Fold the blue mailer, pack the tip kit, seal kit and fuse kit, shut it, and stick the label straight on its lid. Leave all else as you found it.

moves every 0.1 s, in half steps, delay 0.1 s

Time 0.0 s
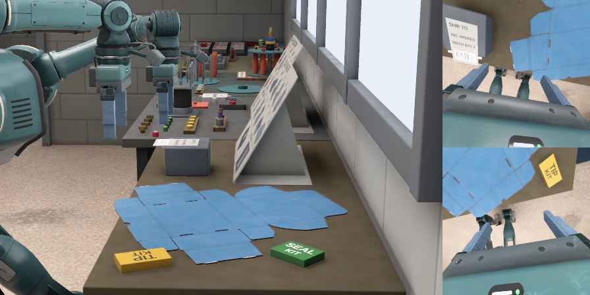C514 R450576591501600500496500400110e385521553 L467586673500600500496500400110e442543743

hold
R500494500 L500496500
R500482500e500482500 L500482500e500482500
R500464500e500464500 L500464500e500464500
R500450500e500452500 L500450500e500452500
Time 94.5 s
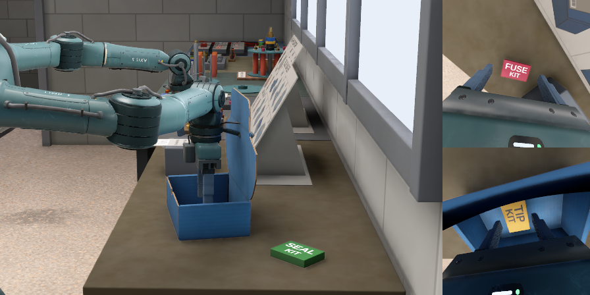C514 R491615615500600500518500402063e464559544 L480615746514599509557500418095e401552717

R479430465502522501500
R487454449501536503500
R497476434500550504500
R503490426500560504500
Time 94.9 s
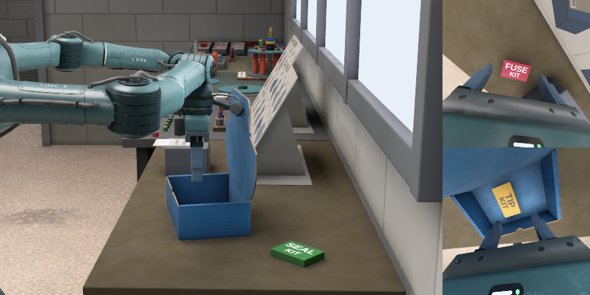C514 R487602607500600501498501400063e465554533 L480615746514599509557500418095e401552717

R507498423501564503500
R508500421501566503500
R508498421500564504500
R509498419500566504500
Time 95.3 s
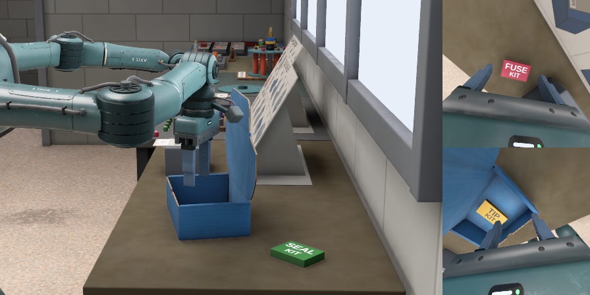C514 R489601591498600503453502412063e462555517 L480615746514599509557499418095e401552717

R508498421500564504500
R508498421501566503500
R510498425501566503500
R514498431501564503500
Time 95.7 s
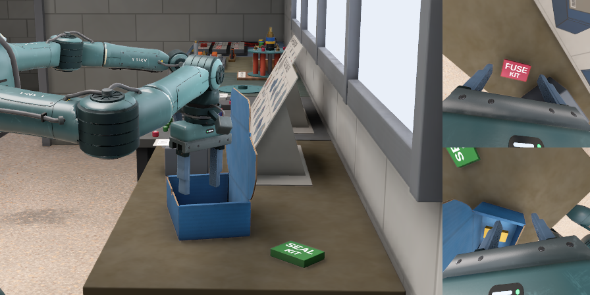C514 R491601574498600505418501443063e457556503 L480615746514599509557499418095e401552717

R520498441501564503500
R528500449501564503500
R532500453500566500500
R536500460500564500500
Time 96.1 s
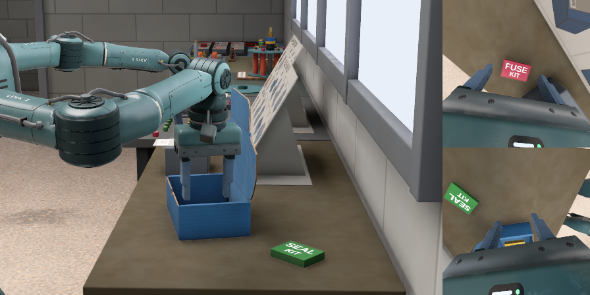C514 R494600563499600507402500480063e454556497 L480615746514599509557500418095e401552717

R539500466502564501500
R546502471504562500510
R558504486504556497500
R572504502504552497521
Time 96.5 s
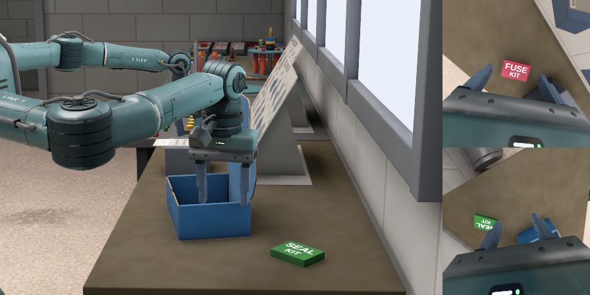C514 R504601555503600509405500531071e453556495 L480615746514599509557500418095e401552717

R587506518506546496500
R596510527507542495520
R591518527507538495500
R579530526504532496500
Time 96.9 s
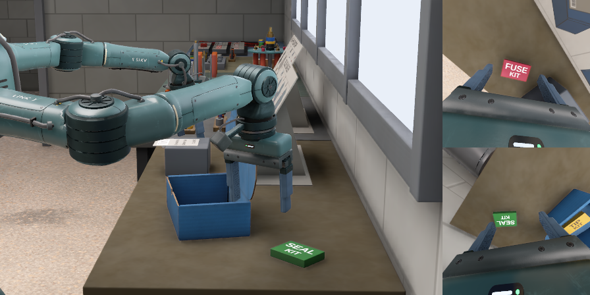C514 R520602558508599511418500558096e458556504 L480615746514599509557500418095e401552717

R559550520502524496500
R537568516502514496500
R520564510
R509546504
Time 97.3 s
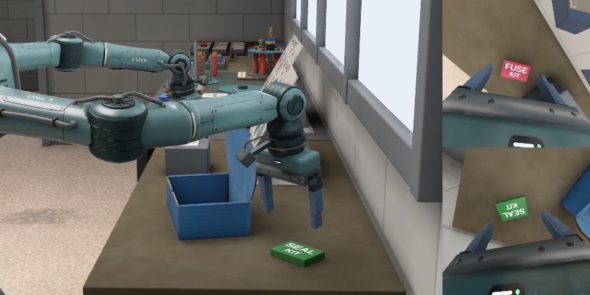C514 R533611562512599512430500572102e462560516 L480615746514599509557500418095e401552717

R503524504
R499510502500500500500
hold
R500498500
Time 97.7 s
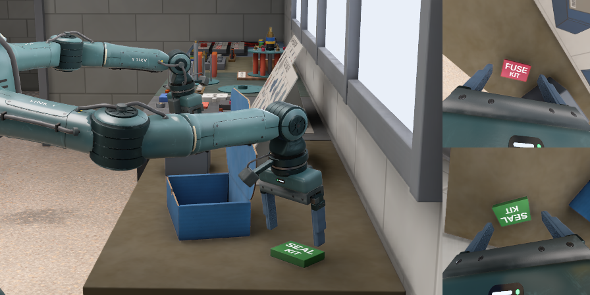C514 R534618563512598512430500572102e462563518 L480615746514599509557500418095e401552717

hold
hold
hold
R500498500
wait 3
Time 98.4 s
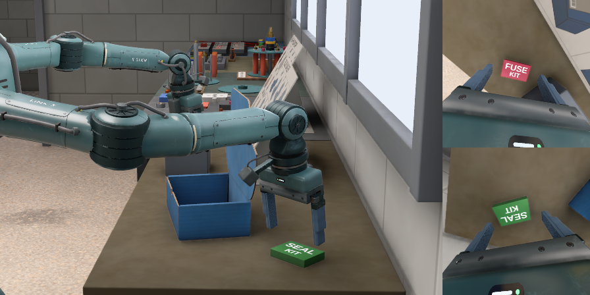C514 R534617563512598512430500572102e462562518 L480615746514599509557500418095e401552717

R504506497500500500497 L499508497
R507514495500498500496 L498518495500500500495
R508526493 L498530495
R508530493500498500497 L497536496502500501495
R506532496 L499538497
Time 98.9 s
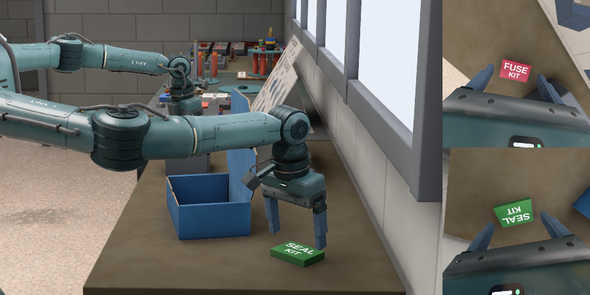C514 R535620562512598513430500571098e462563519 L480619745514599509557500418090e401553717

R503528499 L499534497500502500497
R500522500 L501526498
R501510498 L500516500
R500504500
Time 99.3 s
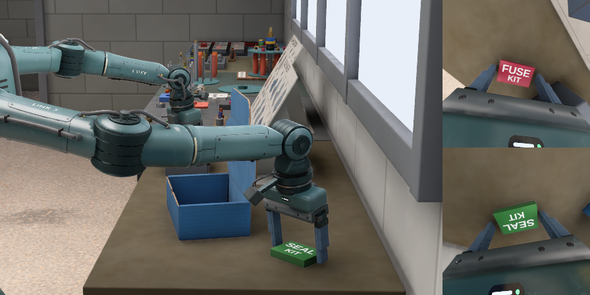C514 R536626562512598513429500571095e462566521 L479626745514599510556500417082e401556717

hold
hold
hold
R500500500500500500497 L500500500500500500497
R500500500500500500496 L500500500500500500496
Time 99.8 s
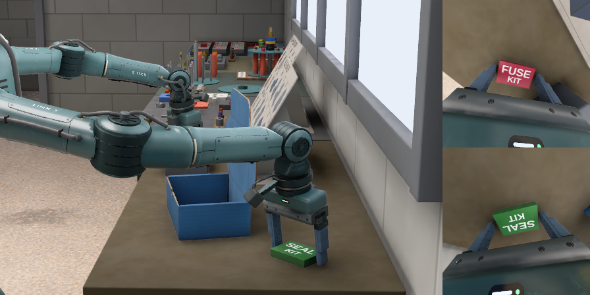C514 R536626562512598513429500571094e462566521 L480627745514599510556500417082e402557716

hold
R500500500500500500497 L500500500500500500497
hold
R500500500500500500497 L500500500500500500497
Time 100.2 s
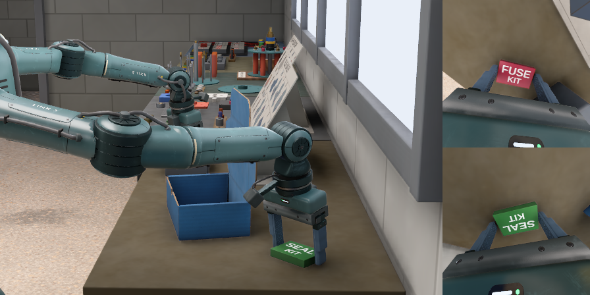C514 R536626562512598513429500571088e462566521 L480627745514599510556500417075e402557716

hold
R500500500500500500497 L500502500500500500497
hold
R500500500500500500497
